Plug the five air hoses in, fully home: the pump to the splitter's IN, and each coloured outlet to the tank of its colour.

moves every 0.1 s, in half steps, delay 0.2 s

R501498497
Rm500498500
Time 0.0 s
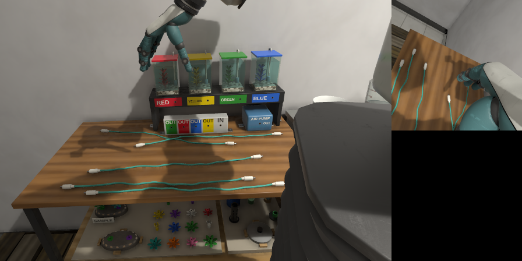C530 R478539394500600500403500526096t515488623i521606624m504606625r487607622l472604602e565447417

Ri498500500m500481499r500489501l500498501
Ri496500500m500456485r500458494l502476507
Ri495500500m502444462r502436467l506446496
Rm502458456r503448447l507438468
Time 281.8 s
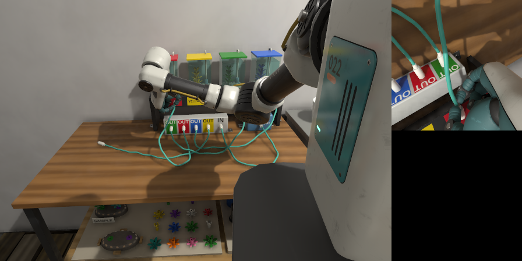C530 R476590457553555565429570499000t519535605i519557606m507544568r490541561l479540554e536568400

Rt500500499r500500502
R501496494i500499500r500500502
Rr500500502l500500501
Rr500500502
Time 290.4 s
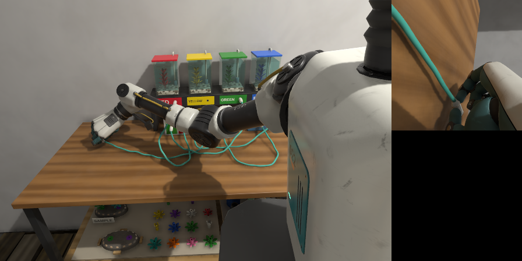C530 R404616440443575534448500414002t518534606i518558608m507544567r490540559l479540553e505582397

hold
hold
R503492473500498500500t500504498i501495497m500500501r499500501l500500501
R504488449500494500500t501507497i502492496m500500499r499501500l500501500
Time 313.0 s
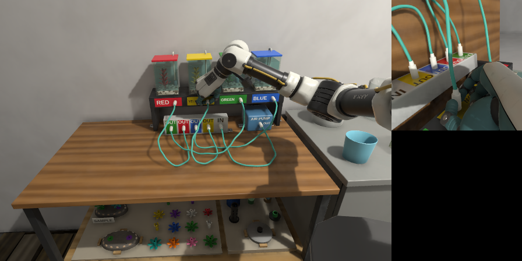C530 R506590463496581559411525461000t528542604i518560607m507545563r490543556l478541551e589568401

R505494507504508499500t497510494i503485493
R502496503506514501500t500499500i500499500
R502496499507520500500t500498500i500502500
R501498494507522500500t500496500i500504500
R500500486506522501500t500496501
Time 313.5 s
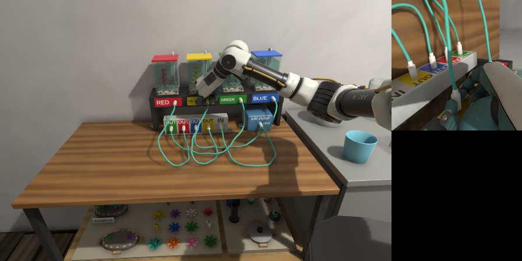C530 R506590463500579561409525467000t529541604i518561607m507545563r490543556l478541551e589570400

R500500478506522501500t500497500i500502500
R501498473506522501500
R501498470506522501500t498496500i500499500m500499502r500499502l500499501
R501500473506522501500t494496501m500499506r500500503l501498503
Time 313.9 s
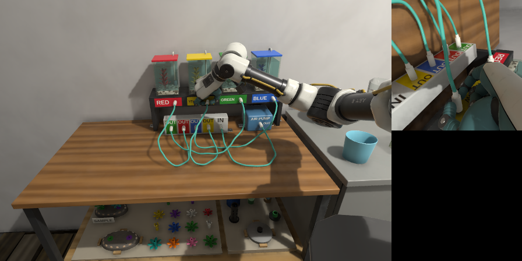C530 R507591461509577564405526482003t528537604i518564607m507545563r490543556l478541551e589574399

R500500476504520499500t492495502r500499504l501498505
R500500483503512501500t493497502m500500506r500497505l500499503
Rt495498501m499500506r500497504l500500502
Rr500498504l500500502
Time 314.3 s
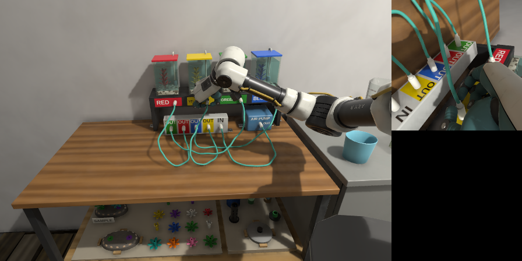C530 R507591456517575564404526495006t523533605i518563607m507544568r490543559l479539554e587578396

Rt498499500r500500502
Rm500500502r500500502
Rr500500502l501500502
hold
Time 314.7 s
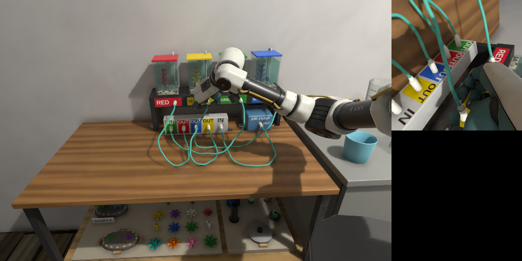C530 R507591456518575564403526497008t518531606i518563607m506543573r490540564l478539557e587579396

R500494500502502499500
R495494503l500500501
R492494503t500505501i500496501l500500501
R494494502500500500500
Rt500504500i500495500
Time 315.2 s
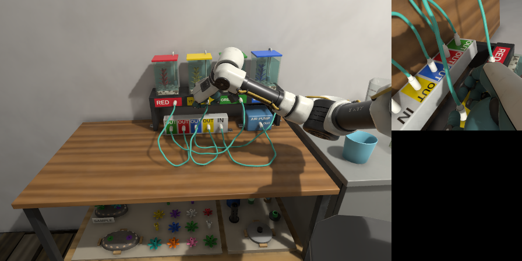C530 R506591456519574564403526498008t518531606i518563607m506543574r490540566l479539559e583581395

Rt500499500i501495500
Rt500496500i501495500
Ri501495500
Rt500501499i500498499
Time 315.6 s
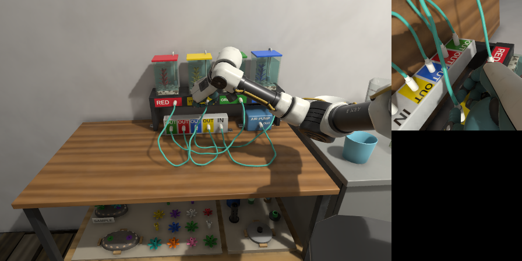C530 R506591457519574564403526498002t518534607i519558608m506543574r490540566l479539559e583581395

Rt500507497i500496497m500500497r500501498l500500498
Rt501511495i501493494r500500497l501500497
Rt501512494i502490494m500500497
Rt501512494m500500497r500500497l501501497
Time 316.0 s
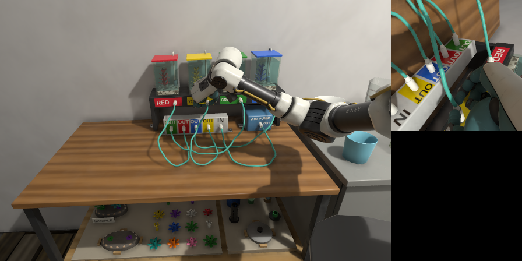C530 R506591457519574564404526498001t518533606i519555608m506543573r490540565l479539558e583581395

R502496499m500500497r500500497
R501496502t501510495i502491495m500500497l500500498
R501496504t500507497i501494497m500500497r500500497l500500498
R503496508t500508496i501493496m500500497l500500498
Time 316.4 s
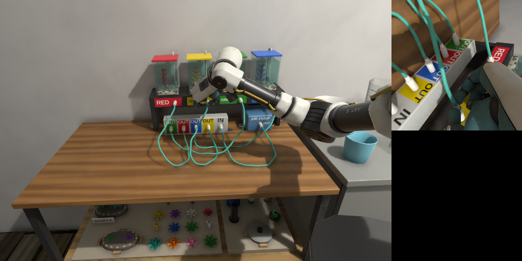C530 R506591457519574564403526498001t518534607i519556608m506543570r490540562l479540555e583581395

R504496509t500510496i501492496m500500497r500501497l500501498
R506494513t500511495i501491496m500500497l500501498
R509492516t500512494i502490495
R510492518m500501498r500501499l500501499
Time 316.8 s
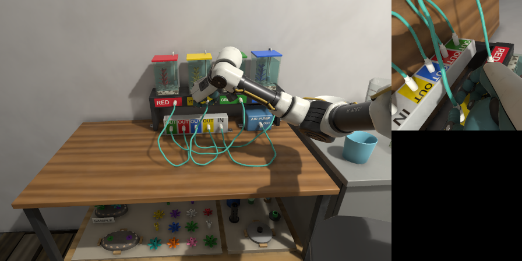C530 R506591457519574564403526498001t519534607i519555607m506544566r490540559l479540553e583581395

R511492519l500501499
R507494517m500501499r499501499
R505494518i496495499r499501499
R505494518
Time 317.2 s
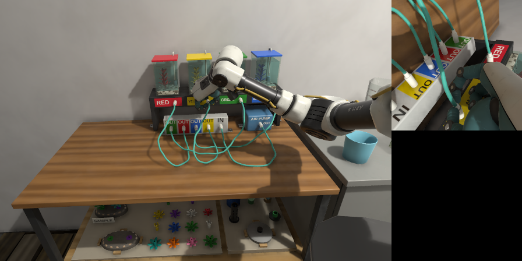C530 R507590458519575564403526498000t520534607i525552605m506544563r490541557l478541551e584579396

R506494520
Ri498492498r500501499
hold
hold
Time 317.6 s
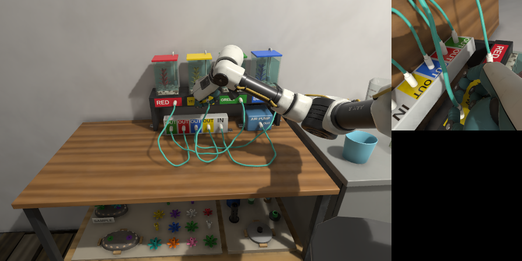C530 R507590458518575564403526497000t520535607i522554605m506545563r490542556l478542551e584579396

hold
hold
hold
R507490510t500510494i501493498r500500501l500500501
R503492505t499505497i500499501m500498503r500498503
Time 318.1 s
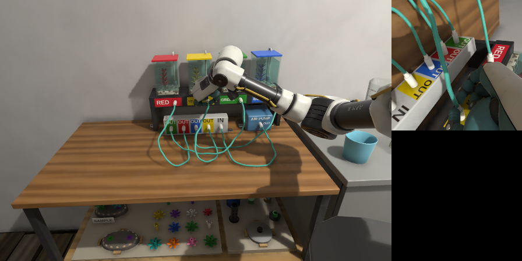C530 R506591458518575564403526497000t519535607i519554605m506545563r490543556l478542551e584579396

R502494496t499498500i499507502m500500506r500498506l501498505
R500496490t499496501i499509503m500499507r500498509l501497507
R503496483t499495501i498510503
R503496476t499497500i498508503m500500502l500499504
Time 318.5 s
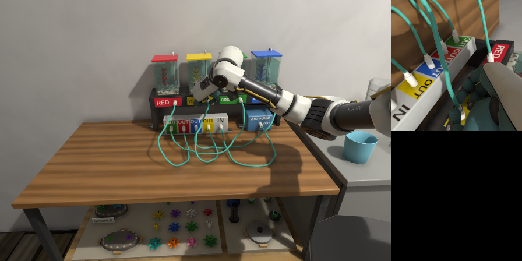C530 R507591458519574564403526498001t518534606i519556605m506544567r490541560l478540554e584579396

R504494481i499502500m500500504
Ri500499500m500500504
hold
hold
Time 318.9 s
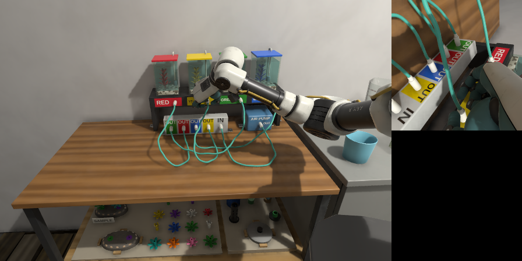C530 R507591455519574564403526498009t517530607i517565608m506543573r490540566l478539559e586579396

hold
R502496492t499489501i498511500
R503492486t499488501i499511500
R500480476
R498466465t500496499
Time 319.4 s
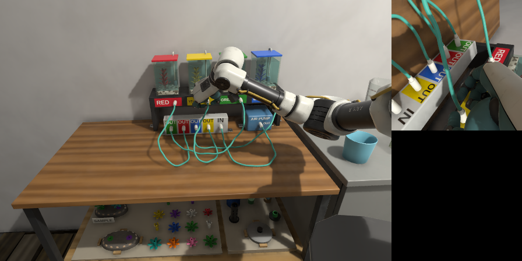C530 R507591454519574564403526498016t517525607i517569608m506543574r490540566l478539559e586579396

R496454452t500499499
R497448439
R498444426497500499500
R499442421
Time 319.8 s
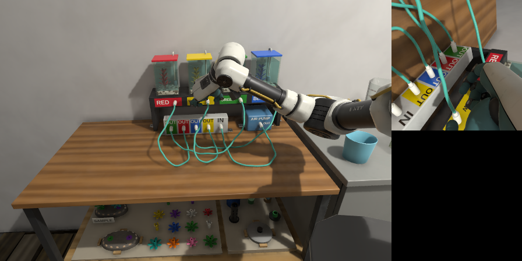C530 R506585447519574564403526498026t516518607i517575608m506543574r490540566l478539559e585579396

R503448423
R506458431
R507466444
R507474454502500499500
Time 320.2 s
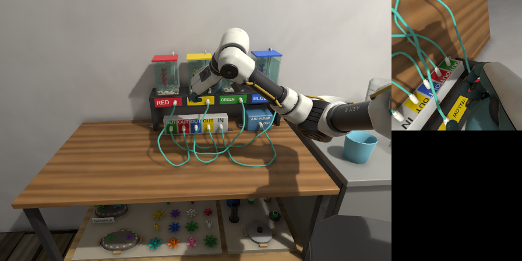C530 R506576434519575564403526497026t516518606i517575608m506543574r490540566l478539559e580581395

R505482472
hold
hold
R501496497
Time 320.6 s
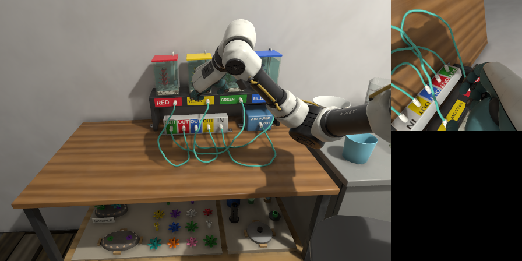C530 R508571425519574564404526498026t516518606i517575608m506543574r490540566l478539559e575583393

hold
R497494499501502502500
R496494508505506504500
R495494513508510504500
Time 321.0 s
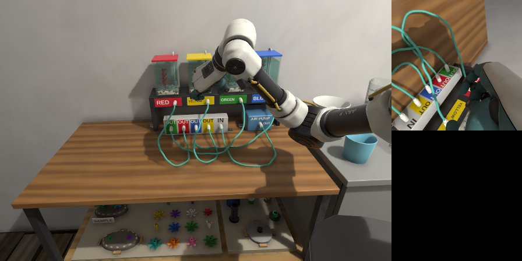C530 R508571425519574564404527498026t516518606i517575608m506543574r490540566l478539559e574584393

R495494518512514504500
R496494519515516504500
R496496519517518503500
R500494517517520500500
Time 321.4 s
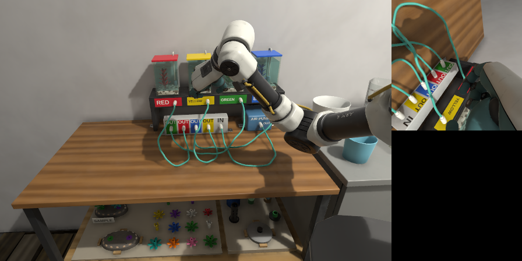C530 R507570429522571567403524507026t516518606i517575608m506543574r490540566l478539559e568588388

R502496511517522496500
R505496504517522493500
R506498498516524491500
R508496490515524490500
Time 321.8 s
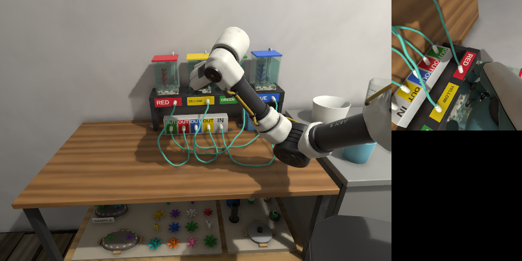C530 R507570432532563571405522522026t516518606i517575608m506543574r490540566l478539559e558594380

R507494483515522487500
R507492475514520485500
R505492472512520482500
R504488468510518483500
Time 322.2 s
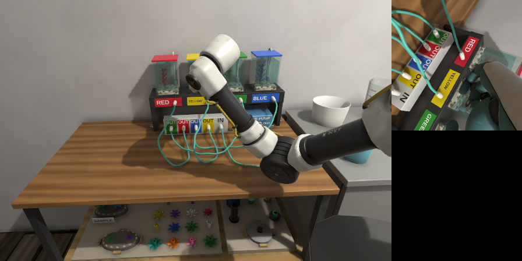C530 R509569431547553570412526539026t516518606i517575608m506543574r490540566l478539559e547597369

R503488466510516483500
R503486466509514484500
R504486471507512485500
R502490479503508491500
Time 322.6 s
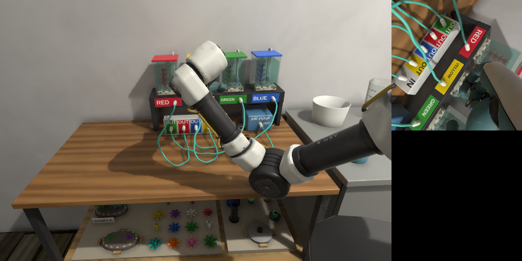C530 R510567425560542568420532551026t516518606i517575608m506543574r490540566l478539559e539598359

R502494489
R501496494
hold
R501496497502500499500
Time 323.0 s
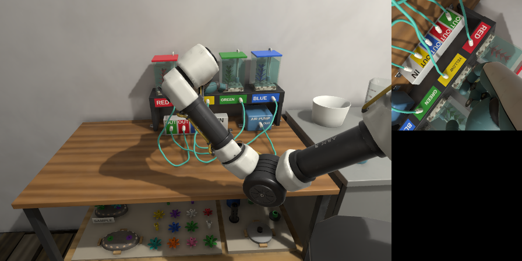C530 R510566421566538565425536555026t516518606i517575608m506543574r490540566l478539559e536598357

hold
hold
hold
hold
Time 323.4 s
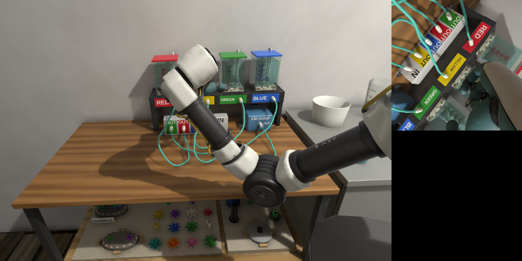C530 R510566421566537566425536555026t516518606i517575608m506543574r490540566l478539559e536598356

hold
hold
hold
hold
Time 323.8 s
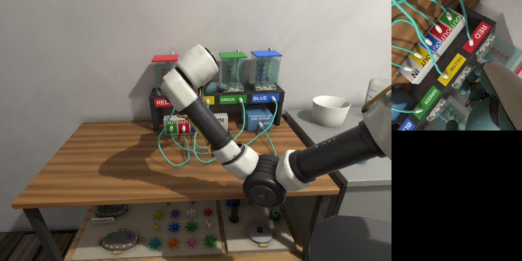C530 R510566421566537566425536555026t516518606i517575608m506543574r490540566l478539559e536598356

hold
hold
hold
hold
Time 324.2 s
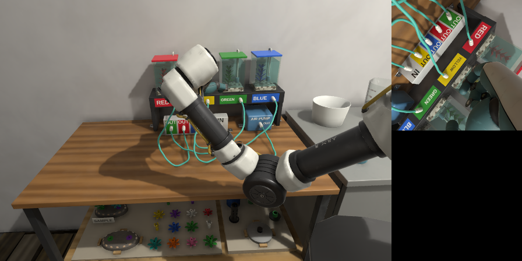C530 R510566421566537566425536555026t516518606i517575608m506543574r490540566l478539559e536598356

done
